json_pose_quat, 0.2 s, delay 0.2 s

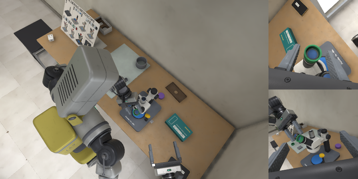R 253 -348 360, 55 83 -7, 83 -56 -1, 110. L 282 -123 288, 6 -61 -79, -62 60 -51, 56. Base. Camera 45 -296 1170, 33 28 -90, 75 -65 7
{"right": {"position": [0.253, -0.348, 0.360], "rotation": [0.324, -0.645, -0.342, -0.601], "gripper": 0.110}, "left": {"position": [0.282, -0.123, 0.288], "rotation": [0.077, 0.321, -0.891, 0.312], "gripper": 0.056}, "base": [0.000, 0.000, 0.000]}

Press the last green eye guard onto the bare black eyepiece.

{"left": {"position": [0.326, -0.086, 0.327], "rotation": [0.105, 0.388, -0.857, 0.323]}}
